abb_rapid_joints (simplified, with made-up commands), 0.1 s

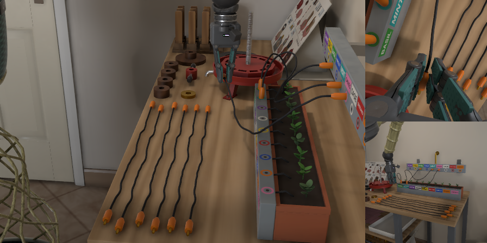R joints 119 -1 31 89 -47 -49 -30, 776 23 121, -1 -13 -99, -99 10 -1, 13. Torso joints 709. Base. Camera 494 -1295 642, 11 89 -45, 99 -12 0
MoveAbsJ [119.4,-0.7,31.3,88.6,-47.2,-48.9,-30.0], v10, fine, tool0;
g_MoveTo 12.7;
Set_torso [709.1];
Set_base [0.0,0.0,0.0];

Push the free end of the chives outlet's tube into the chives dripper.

MoveAbsJ [124.3,-1.5,31.5,88.9,-46.4,-56.9,-32.0], v400, fine, tool0;
g_MoveTo 0.0;
